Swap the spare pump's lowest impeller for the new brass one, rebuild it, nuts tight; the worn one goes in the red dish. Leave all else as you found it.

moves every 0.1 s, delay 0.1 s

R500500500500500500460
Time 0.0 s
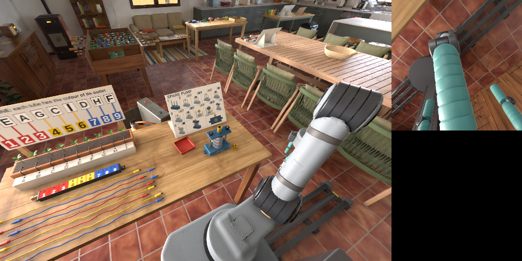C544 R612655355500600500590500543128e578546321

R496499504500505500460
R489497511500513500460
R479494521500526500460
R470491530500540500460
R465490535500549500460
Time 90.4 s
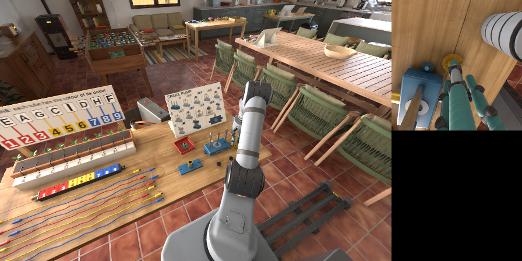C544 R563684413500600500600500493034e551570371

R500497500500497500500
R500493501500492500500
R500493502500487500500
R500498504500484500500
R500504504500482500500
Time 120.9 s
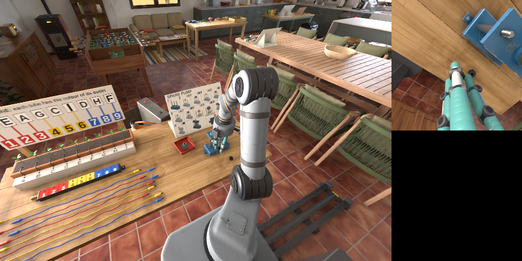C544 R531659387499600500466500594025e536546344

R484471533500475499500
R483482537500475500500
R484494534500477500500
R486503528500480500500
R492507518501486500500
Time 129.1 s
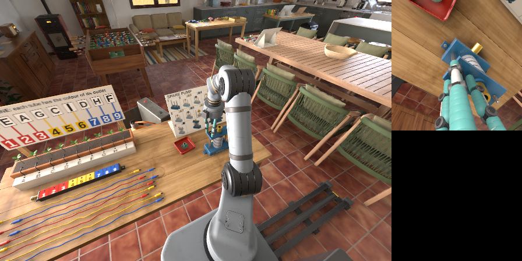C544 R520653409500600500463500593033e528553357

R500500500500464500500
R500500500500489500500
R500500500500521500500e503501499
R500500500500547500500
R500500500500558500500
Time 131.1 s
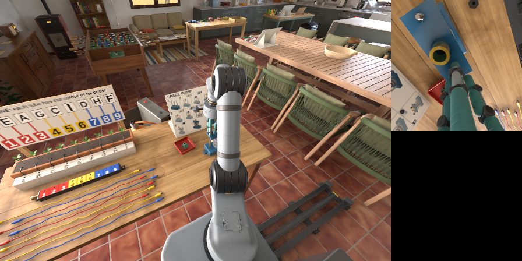C544 R520654409500600500554500416026e522551358

R501500501500560500500
R501500501500559500500
R501500501500559500500
R501500501500559500500
R501500501500559500500
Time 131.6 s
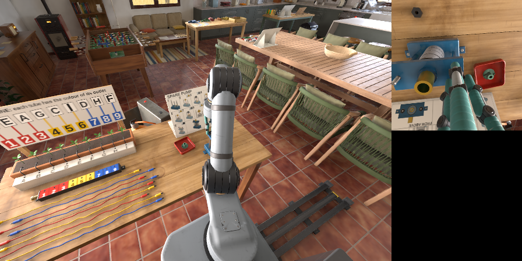C544 R520654409500600500448500415026e518552357

R501500501500555500510e498501501
R501500501500535500507
R501500500
hold
hold
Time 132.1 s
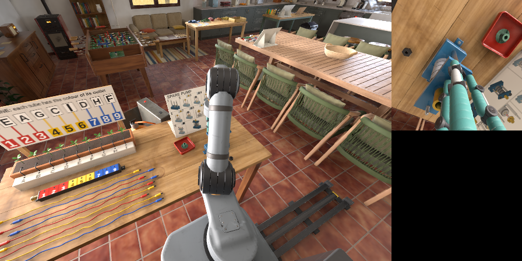C544 R521654409500600500403500474033e516552357

hold
R500500500499500500500
hold
hold
R500500500500475500500
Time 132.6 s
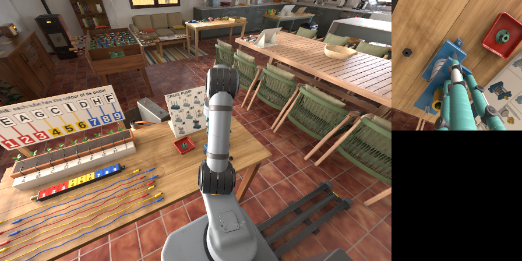C544 R521654409500600500403500474033e517552358

R500500499500450500500
R500500499500442500500
R500500500500442500500
R500500500500441500500
R500500500500441501500
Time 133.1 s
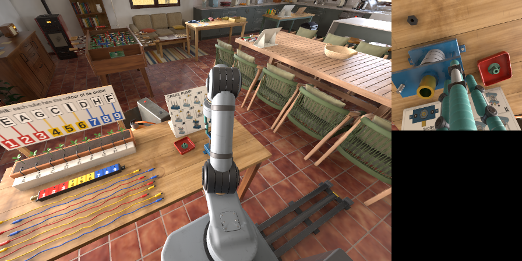C544 R520654409501600499452500412033e518552358

R500500500500441501500
R501500500500441500500
R500500500500441500500
R500500500500442501500
R500500500500442501500
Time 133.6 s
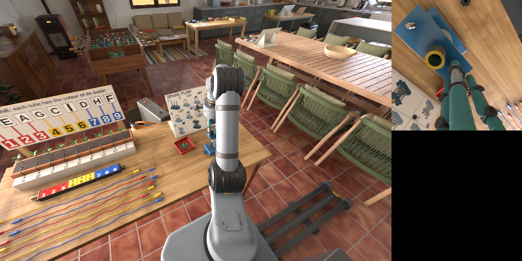C544 R520654409501600500558499419033e521551357

R500500500500441500500
R500500500500441500500
R500500500500441500500
R500500500499442500500
R500500500499442500500
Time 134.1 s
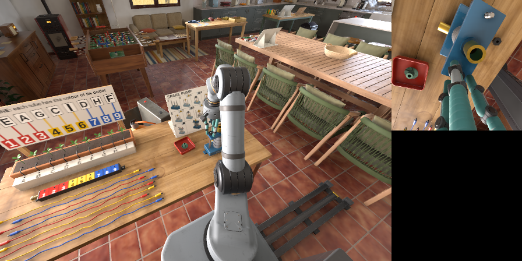C544 R521654409500600501599499517033e524551357

R500500500500441500500
R500500500500441501500
R500500500500441501500
R500500500500441500500
R500500500500441500500
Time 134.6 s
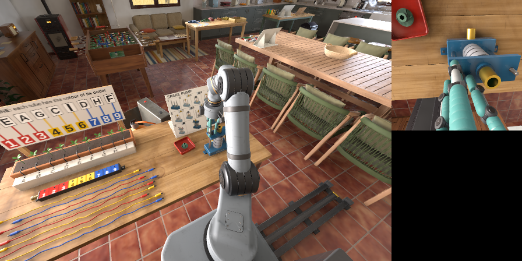C544 R520654409500600500529500596033e527552357

R500500500500441500500
R500500500500441500500
R500500500500445500489
R500500500500465500500
R500500500500490500500
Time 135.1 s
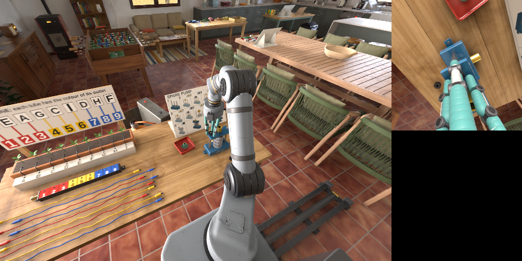C544 R520654409500600500428500569031e529553357

R500500500500521500500
R500500501500546500500e501501500
R500500501500558500500
R500500501500560500500
R500500501500559500500
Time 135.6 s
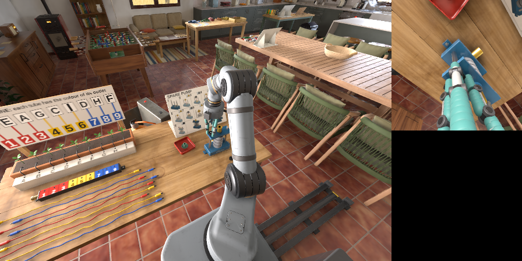C544 R520654409500600500466500594026e529553357

R500500501500559500500
R501500501500559500500
R501500501500559500500
R501500501500560500500
R501500501500560500500
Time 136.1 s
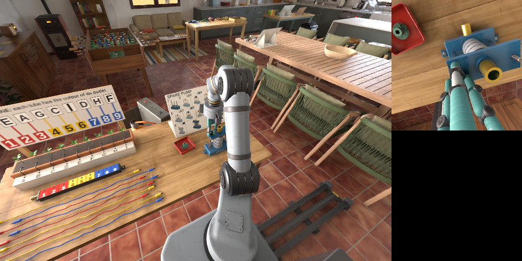C544 R520654409500600500570500572026e527552357

R501500501500559500500
R501500500500559500500
R501500500500559500500
R501500500500559500500
R501500500500559500500
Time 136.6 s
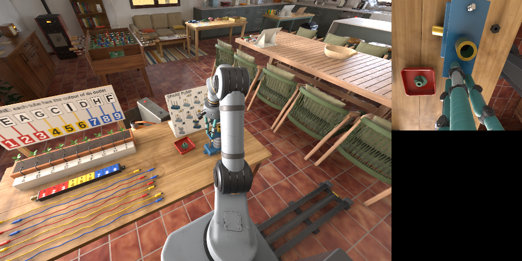C544 R520654409500600500595500468026e524552357

R501500500500560500500
R501500500500560500500
R501500500500559500500
R500500500500559500500
R500500500500559500500
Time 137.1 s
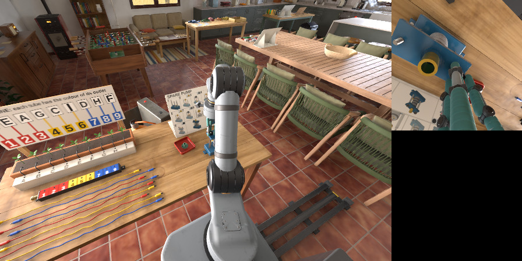C544 R521654409500600500512500401026e520551357

R500500500499559500500
R500500500499559500500
R500500500500559500500e497501500
R500500500500555500510
R500500501500534500507
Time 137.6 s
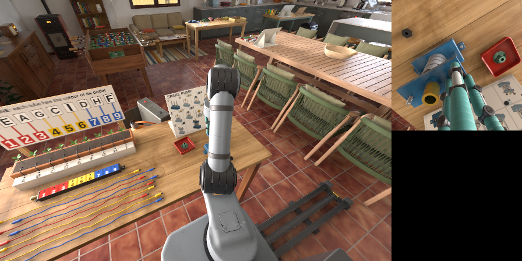C544 R521654409500600500416500446026e517552358

R499500500500512499500
hold
R500500500
hold
hold
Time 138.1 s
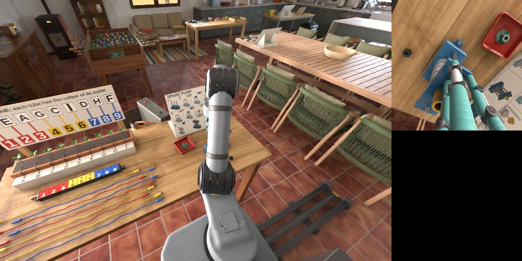C544 R520654409500600500403500474033e516552357

hold
R500500500500475500500
R500500500500450500500
R500500500500442501500
R500500500500442501500
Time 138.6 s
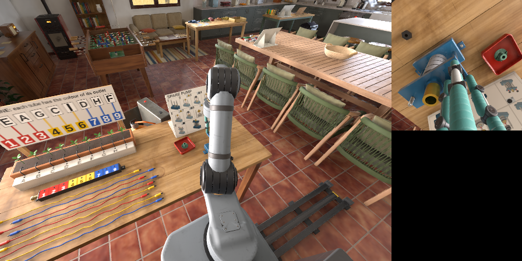C544 R520654409500600500426500432033e517552358

R500500500500441500500
R500500499500441500500
R500500499500442500500
R501500500500441500500
R500500500500441500500
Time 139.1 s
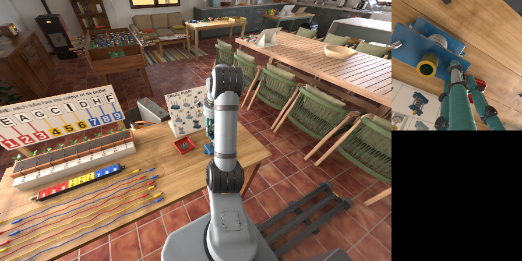C544 R520654409501600500528500404033e520551357

R500500500500441501500
R500500500499441501500
R500500500499442500500
R500500500500442500500
R500500500500441500500
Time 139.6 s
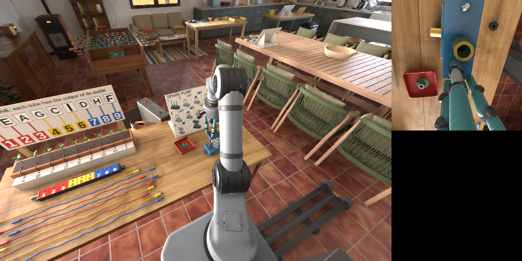C544 R520654409501600500598499483033e523552358

R500500500500441500500
R500500500500441501500
R500500500500441501500
R500500500500441500500
R500500500500441500500
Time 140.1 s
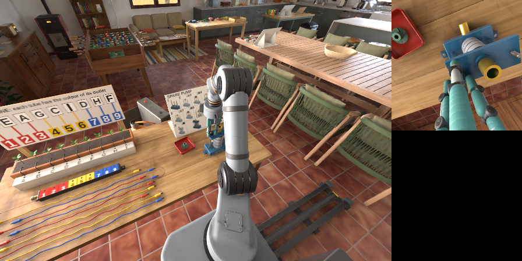C544 R520654409500600500559500581033e526552357

R500500500500441500500
R500500500500442500500
R500500500500441500500
R500500500500441500500
R500500500500445500489
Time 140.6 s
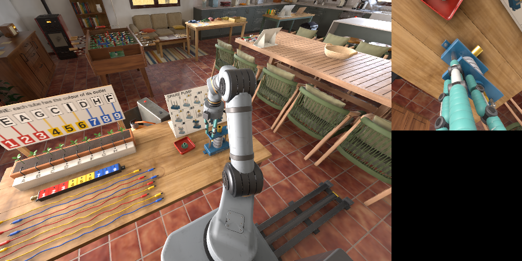C544 R520654409500600500453500588033e528553357

R500500500500465500500
R500500500500489500500
R500500500500521500500
R501500500500547500500e501500500
R501500500500558500500
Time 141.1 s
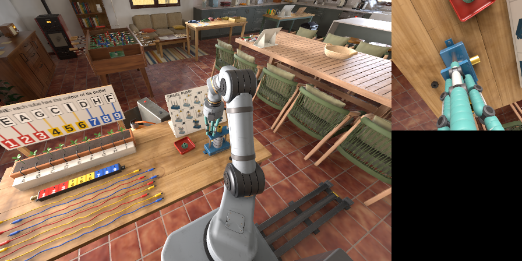C544 R520654409500600500437500578026e529553357

R501500500500559500500
R501500500500560500500
R501500500500560500500
R501500500500559500500
R500500500500559500500
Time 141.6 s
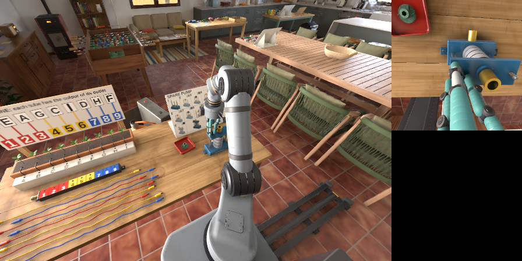C544 R520654409500600501543499590026e527553357

R500500500500559500500
R500500500500559500500
R500500500500560500500
R500500500500559500500
R500500500500559500500
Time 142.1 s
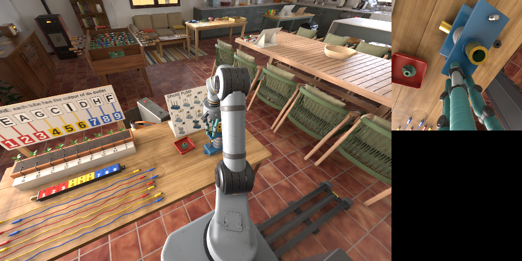C544 R520654409501600500600499501026e524552357

R500500500500559500500
R500500500500559500500
R500500500500560500500
R500500501500560500500
R500500501500559500500
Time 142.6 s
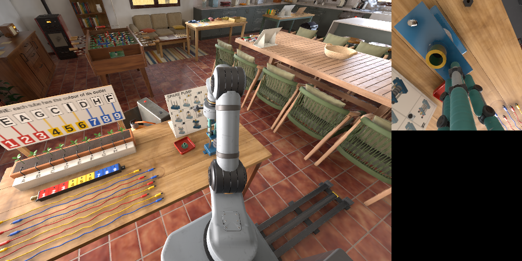C544 R521654409500600500544499410026e521552358

R500500501500559500500
R500500501500559500500e498500500
R500500501500559500500
R500500501500559500500
R500500501500559500500
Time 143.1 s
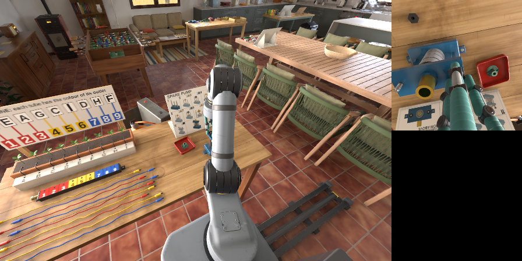C544 R520654409500600499438499421026e519552358

R500500501500555499510
R500500501500534499507
R501500501500512500500
hold
R500500500
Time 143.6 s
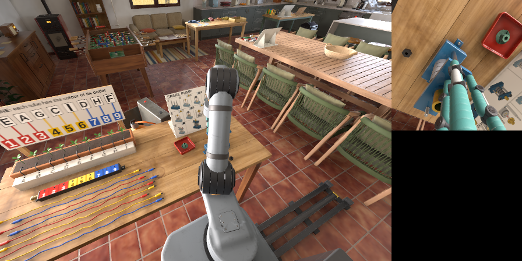C544 R521654409500600500403500475033e517552358

hold
hold
hold
hold
R500500500500475500500
R500500500500451500500
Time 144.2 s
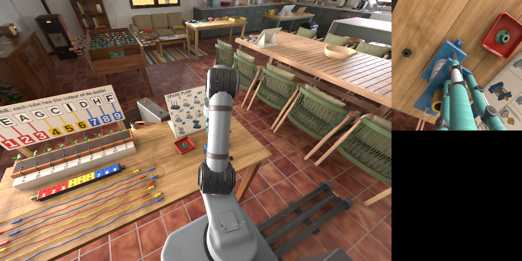C544 R520654409500600500403500474033e516552358

R501500500500442500500
R500500500500441500500
R500500500500441500500
R500500500500441501500
R500500500500441501500
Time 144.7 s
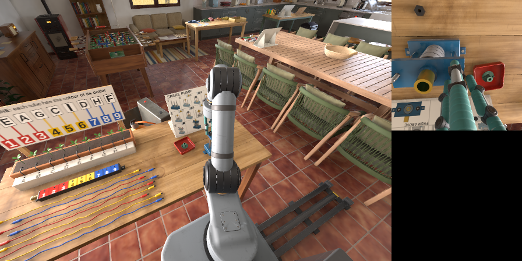C544 R520654409501600500473500404033e519552358

R501500500500442500500
R500500499500442500500
R500500499500441501500
R500500500500441501500
R500500500500441500500
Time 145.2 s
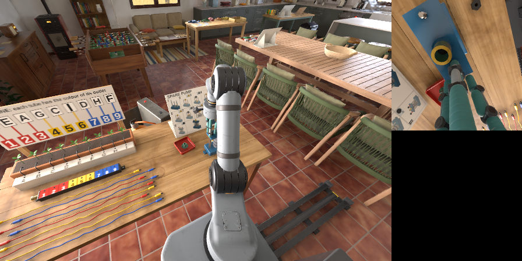C544 R521654409501600500575500433033e522551358

R500500500500441500500e509502500
R500500500500441500500
R501500500499441500500
R500500500499442500500
R499501500500441501500
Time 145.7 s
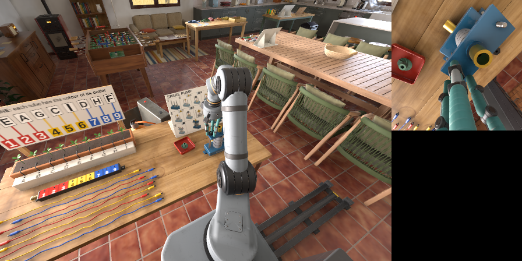C544 R520654409501600500593499538033e525552357

R500500500500441501500
R501500500500442500500
R500500500500441500500
R499500500500441500500
R500500500500441500500
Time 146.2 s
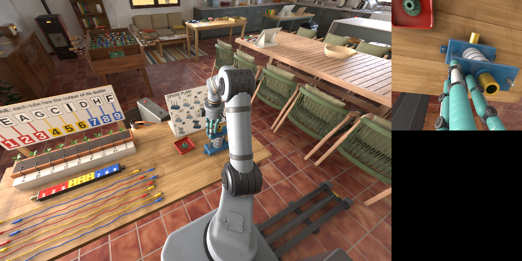C544 R520654409500600500507500600033e528553357

R500500500500441500500
R500500500500445500482
R500500500500465500500
R500500500500490500500
R500500500500520500500
